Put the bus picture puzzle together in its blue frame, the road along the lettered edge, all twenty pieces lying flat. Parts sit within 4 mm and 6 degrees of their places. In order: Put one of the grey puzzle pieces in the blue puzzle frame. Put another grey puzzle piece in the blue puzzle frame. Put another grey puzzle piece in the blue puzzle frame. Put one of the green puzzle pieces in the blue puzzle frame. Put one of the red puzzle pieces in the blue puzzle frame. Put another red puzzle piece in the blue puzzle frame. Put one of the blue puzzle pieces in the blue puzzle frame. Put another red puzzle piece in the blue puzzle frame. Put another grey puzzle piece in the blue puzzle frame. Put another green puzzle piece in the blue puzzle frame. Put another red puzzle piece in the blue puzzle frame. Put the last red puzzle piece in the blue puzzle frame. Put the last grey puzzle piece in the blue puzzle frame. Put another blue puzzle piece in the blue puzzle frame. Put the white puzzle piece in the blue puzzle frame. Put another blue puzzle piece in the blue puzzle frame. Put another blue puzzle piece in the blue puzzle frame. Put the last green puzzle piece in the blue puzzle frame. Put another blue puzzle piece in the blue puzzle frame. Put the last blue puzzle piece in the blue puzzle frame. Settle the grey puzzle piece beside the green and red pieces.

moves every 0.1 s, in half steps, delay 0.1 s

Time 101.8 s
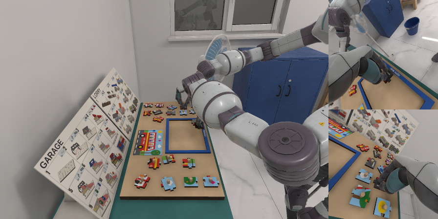C530 R529649529497600501401497514000t522546653i534565655m509567655e663580567 L540637464489599491459487410001t521452653i533431655m509431654e570581338

L501522545
L499528516501500504500
L500528500
L500518500
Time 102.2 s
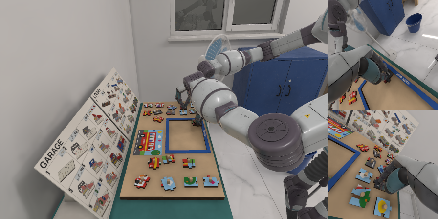C530 R529649529497600501401497514000t522546653i534565655m509567655e663580567 L541642472487599490459485410001t521452653i533431655m509431654e569582349

L500510500
L500504500
hold
hold
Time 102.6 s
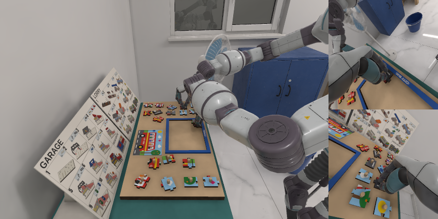C530 R529649529497600501401497514000t522546653i534565655m509567655e663580567 L541643472486599490459485410001t521452653i533431655m509431654e570583349

hold
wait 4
L500504500500498500500
L500508500500496500500
L500508500
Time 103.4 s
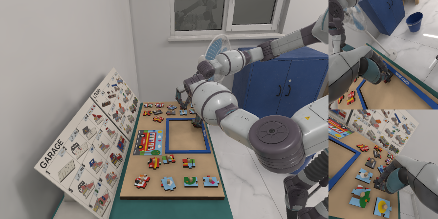C530 R529649529497600501401497514000t522546653i534565655m509567655e663580567 L541644472487599490460485409001t521452653i533431655m509431654e570583349

L500506500
L503504504
L505502505
L505502505
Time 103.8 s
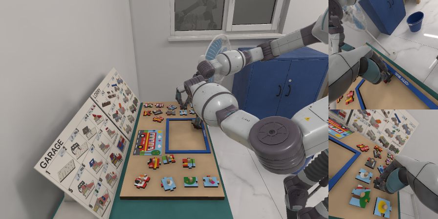C530 R529649529497600501401497514000t521546653i534565655m509567655e663580567 L541645473487599490461485409001t521452653i533431655m509431654e570584349

L503504504502500498500
L498506498507500493500
L495508495512500487500
L492510491517500482500t502494498
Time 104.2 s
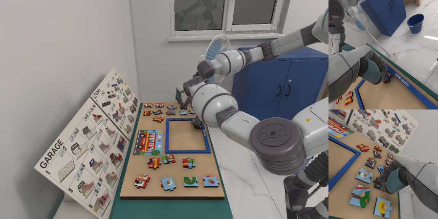C530 R529649529497600501401497514000t522546653i534565655m509567655e663580567 L541646473490599493461489409001t521453653i533432654m509432654e571585349

L492510491520500480500
L494510493513500485500
hold
L498500500502500500500
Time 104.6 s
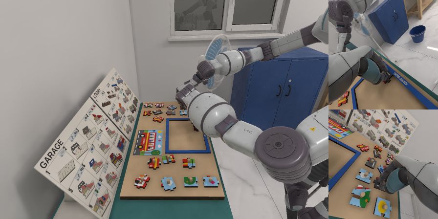C530 R529649529497600501401497514000t522546653i534565655m509567655e663580567 L540648472502600503460504408001t522453653i533432654m509431654e574590347

hold
L500500500
hold
hold
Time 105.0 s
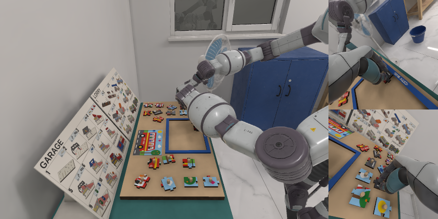C530 R529649529497600501401497514000t522546653i534565655m509567655e663580567 L540648472501600504460504408001t522453653i533431655m509431654e574590347

hold
L502502502t500497499i500502499
Lt500499500i500501500m500501500
L502502502t501500500i500499500m500499500
Lt501500500
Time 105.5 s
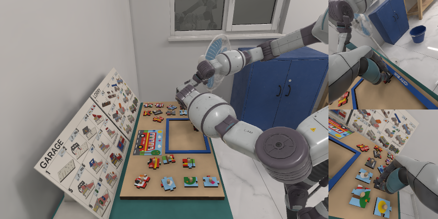C530 R529649529497600501401497514000t522546653i534565655m509567655e663580567 L540648472501600504460504408001t521453653i534432654m509432654e575590347

Lt500501500i500498500m500498500
Li500498500m500498500
L500498502t500502499i500497500m500496500
R500498500 L500494500t500506499i500494500m500494500
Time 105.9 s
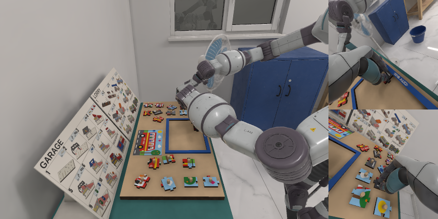C530 R529649529497600501401497514000t521546653i534565655m509567655e663580567 L541648472501600504460504408006t521456653i533429654m509429654e575590347

R500488500 L500484500500498500500t500507499
R500478500 L498476498t500505500i500496500
R501462496 L494464493500492500500t500501501m500499501e491482486
R503456487498500502500 L489462484500482500500e494480469
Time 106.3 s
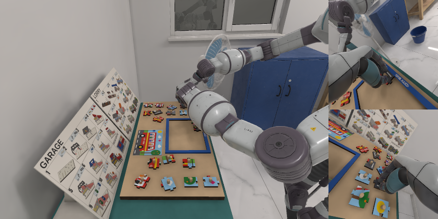C530 R529646529497600501401497514000t521546653i534565655m509567655e663579567 L540644472501600504461504408018t521462652i533424654m509424654e574590346

R508458460496500503500 L476470462500458500500
R519472431496500503500 L463488440500434498500
R521484404495500505500e496520491 L454498426500418498500
R523492393493502507500e495528485 L449498421500412500500
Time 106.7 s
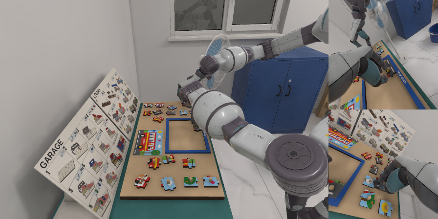C530 R531638518494600499401495514000t521546653i534565655m509567655e663578568 L534639463501600504497504400018t521461653i533423654m509423655e575587334

R526502387493500507500e493540477 L449500421500410502500
R527504384493500507500e492546469 L448500423500408502500
R527502382493500507500 L447500421500406502500e550540463
R526500378493500507500 L442498418498404502500
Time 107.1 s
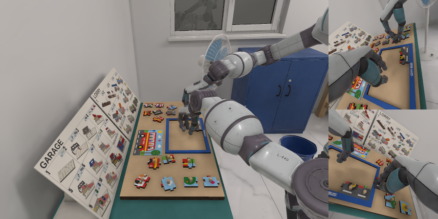C530 R536638494488599494402489515000t522546653i534565655m509567655e662586563 L523639446499600504559503419018t521461653i533423654m509423655e583591318

R528504378493500506500 L444504414496402503500
R527502380493500506500 L442502414496400503500
R522506398493500507500e486552452 L442504416496402503500e516534529
R517512421495500505500e490540461 L443506420496404503500e504526540
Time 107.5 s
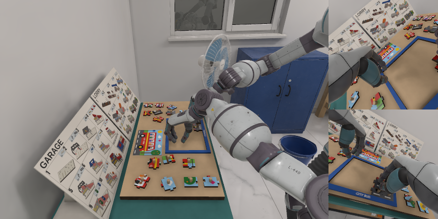C530 R541638468483598489402485516000t522546653i534565655m509567655e659598553 L511639428498600503597503478018t521461653i533423654m509423655e591599317

R511522453496500503500e499528474 L453510430496418503500e499522543
R504528481 L465514448496436501500e498516541
R501530496 L479516468494460501500
R500522500 L491510487494482501500
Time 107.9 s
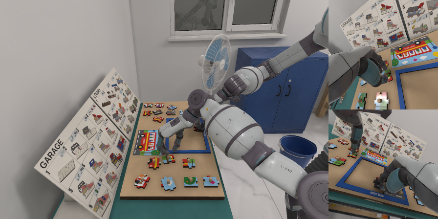C530 R543643460481597487403483516000t521546653i534565655m509567655e658605547 L501641415497600502595503531018t521461653i533423654m509423655e592604324

R502514500 L499508496496494501500
hold
hold
hold
hold
